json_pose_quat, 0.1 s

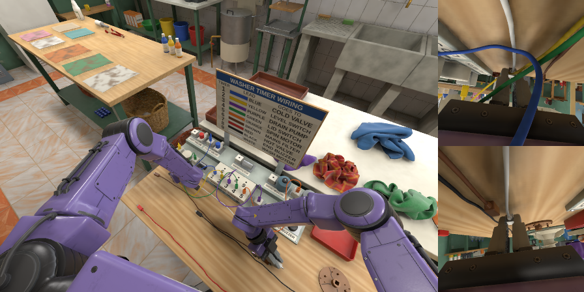R 307 -131 28, -27 -68 -68, 93 -38 1, 12. L 539 393 28, 37 68 -63, -88 47 0, 12. Base. Camera 125 24 798, 62 21 -76, 32 -95 0
{"right": {"position": [0.307, -0.131, 0.028], "rotation": [0.225, 0.761, 0.511, -0.329], "gripper": 0.012}, "left": {"position": [0.539, 0.393, 0.028], "rotation": [0.367, -0.463, 0.776, 0.221], "gripper": 0.012}, "base": [0.000, 0.000, 0.000]}

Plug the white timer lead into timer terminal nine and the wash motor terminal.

{"right": {"position": [0.262, -0.114, 0.062], "rotation": [0.225, 0.765, 0.507, -0.326], "gripper": 0.000}, "left": {"position": [0.495, 0.408, 0.062], "rotation": [0.366, -0.468, 0.774, 0.219], "gripper": 0.000}}
